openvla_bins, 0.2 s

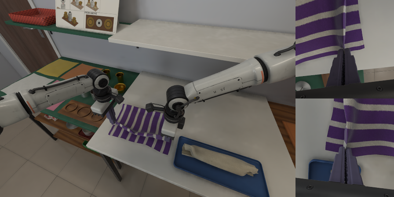R 89 177 564, 0 69 72, 34 -68 65, 3. L -175 111 630, 1 70 72, -34 68 -65, 2. Base. Head -10 45. Camera 1373, 0 -71 -71

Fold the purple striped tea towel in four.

127 137 135 122 126 130 0 128 137 135 124 127 129 0 128 128 128 128 128
